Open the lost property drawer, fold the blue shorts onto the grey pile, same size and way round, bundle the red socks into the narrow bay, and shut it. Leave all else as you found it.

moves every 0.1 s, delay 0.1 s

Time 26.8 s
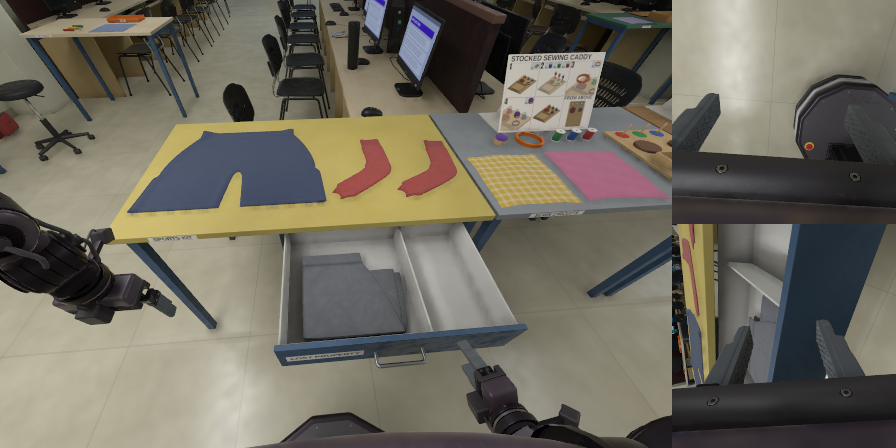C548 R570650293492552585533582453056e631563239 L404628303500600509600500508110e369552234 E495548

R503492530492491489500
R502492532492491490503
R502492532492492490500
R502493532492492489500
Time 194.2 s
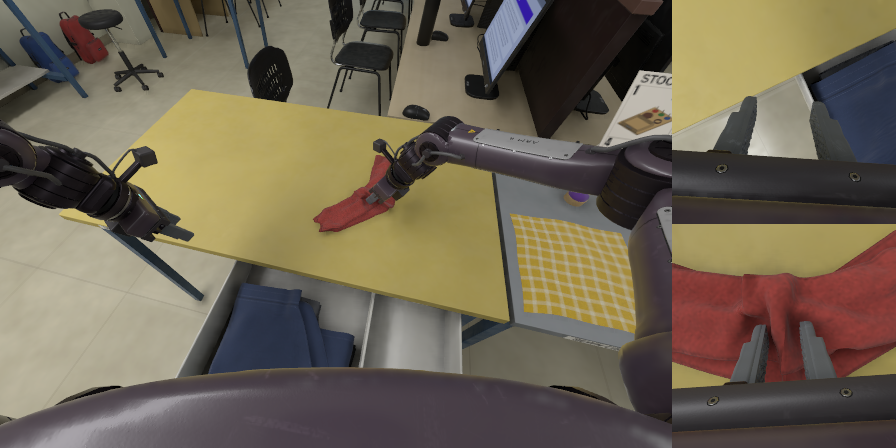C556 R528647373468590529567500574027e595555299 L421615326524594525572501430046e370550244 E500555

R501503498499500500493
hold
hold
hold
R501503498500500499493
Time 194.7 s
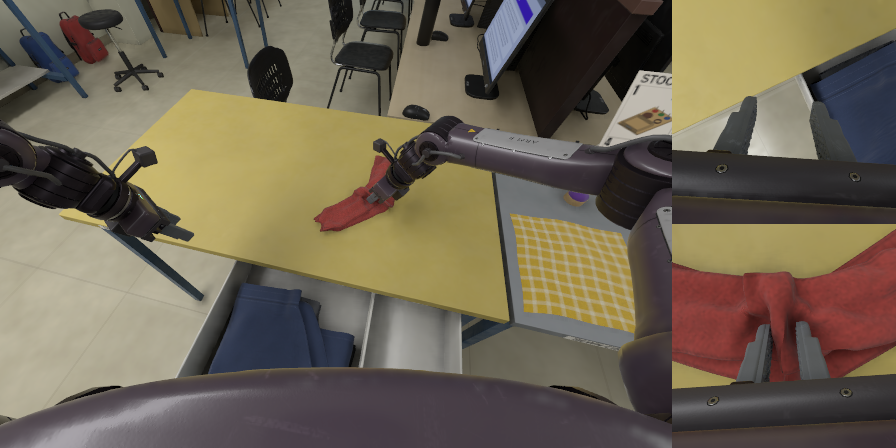C556 R528647374468590529567500574021e594555300 L421615326524594525572501430046e370550244 E500555

hold
R502503498500500500500
hold
hold
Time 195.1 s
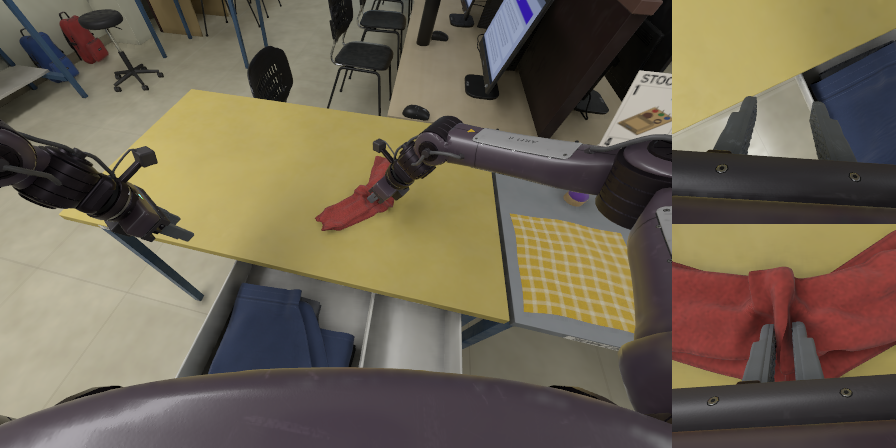C556 R528647374469590529568500574014e595555300 L421615326524594525572501430046e370550244 E500555

R501503498499500500495
hold
R501503498500500500497
hold
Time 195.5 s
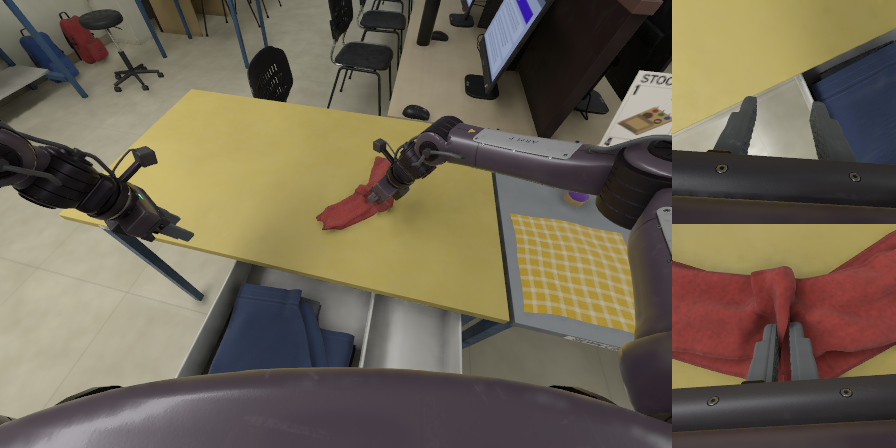C556 R528647374468590529567500574007e595555300 L421615326524594525572501430046e370550244 E500555

hold
hold
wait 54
R501498498499500499500
R501494498498499498500
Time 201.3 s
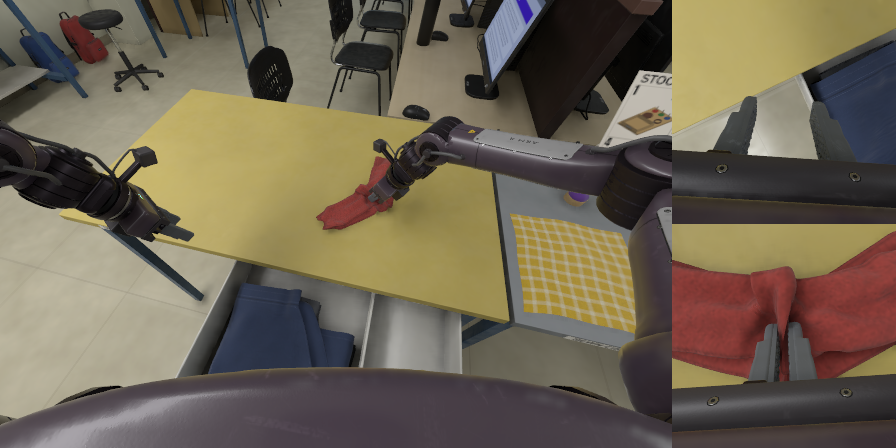C556 R528646373469591529567500574007e594555300 L421615326524594525572501430046e370550244 E500555

R500490499
R499486500499499498500
R499485500499499498500e492489506
R500485499498499498500
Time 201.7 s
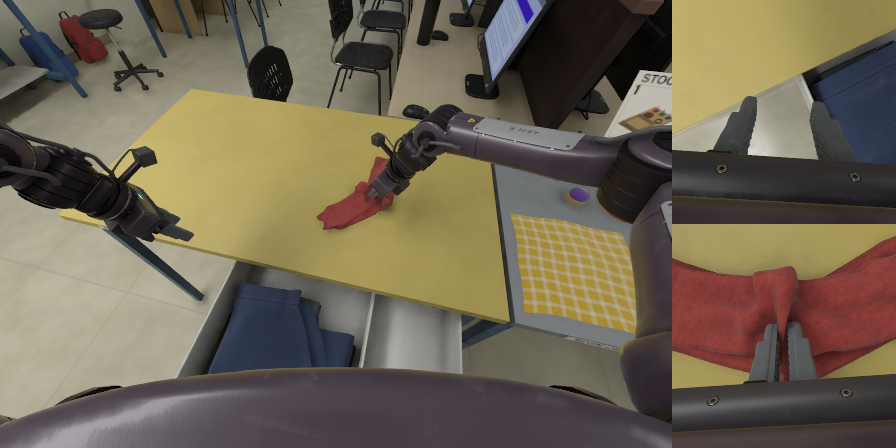C556 R527641373471592526566500575007e593552300 L421615326524594525572501430046e370550243 E500555

R501485499498499498500
R501484500498498498500
R501483500498498498500
R500482499499499498500
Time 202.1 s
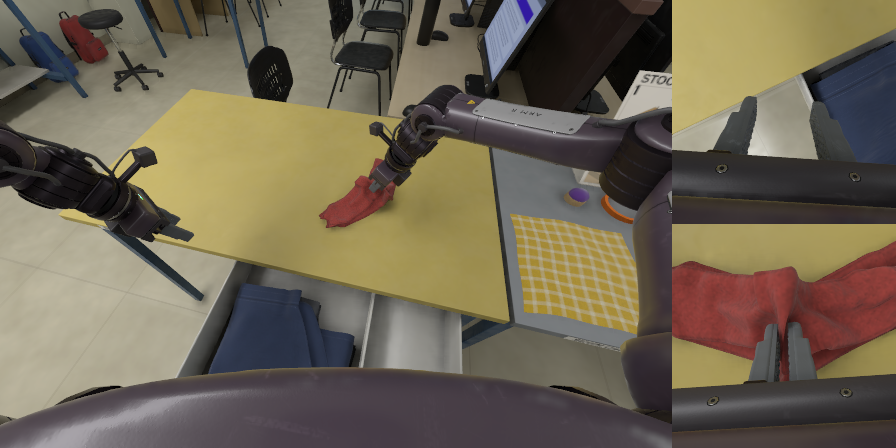C556 R528635374473594522564500576007e591547301 L421615326524594525572501430046e370550243 E500555

R501482499499499498500
R502481499498498498500
R503480499498498498500
R503480498498498497500
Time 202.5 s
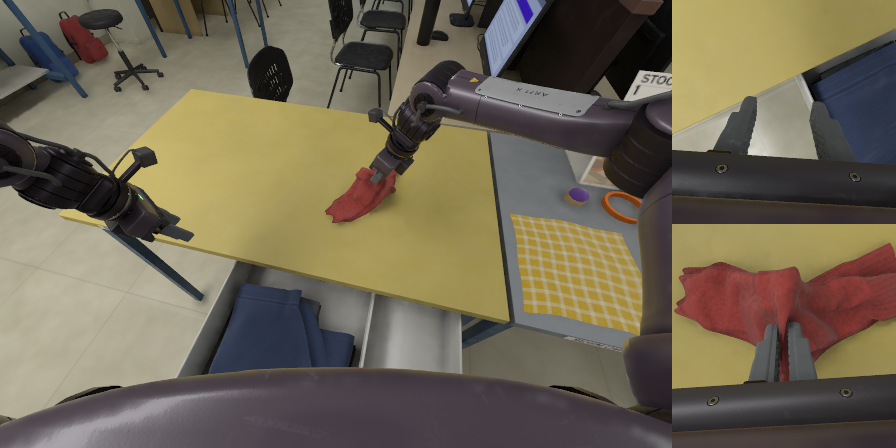C556 R528626374476595519563500578007e589543302 L421615326524594525572501430046e370550243 E500555

R504480499501496494500
R506479499505494492500
R507479499506493491500e494481499
R508479499505493490500
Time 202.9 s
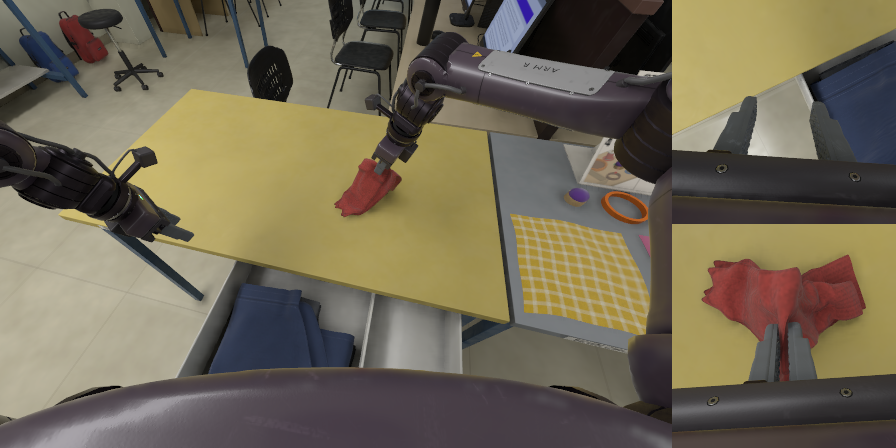C556 R530617374485596523556489582007e588535301 L421615326524594525572501430046e370550243 E500555

R507478499505493490500
R507479499506493490500
R508479499506493491500
R509479498505493491500
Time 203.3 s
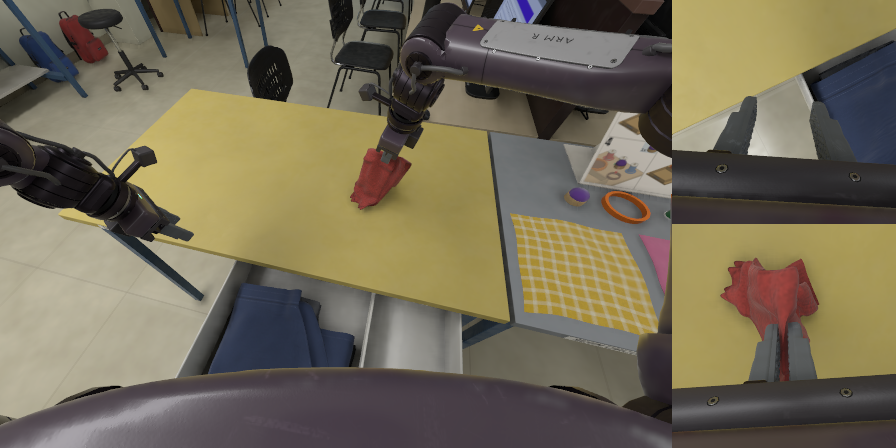C556 R533608374497595530544475586007e586528300 L421615326524594525572501430046e370550243 E500555

R509479499505493492500
R508480499504494492500
R507481498504494492500
R506482498504495493500
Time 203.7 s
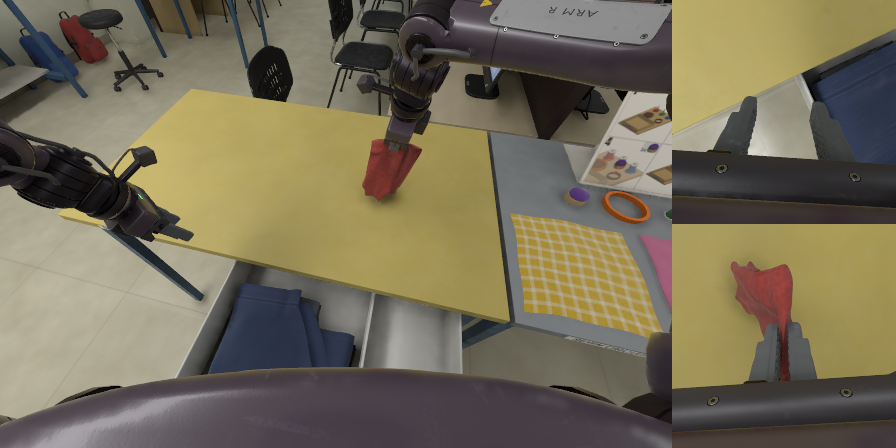C556 R536599373505593536531464588007e586522298 L421615326524594525572501430046e370550243 E500555

R507484499504495493500e495484495
R506486499504495494500e493480494
R504491499e495488496
R502497498
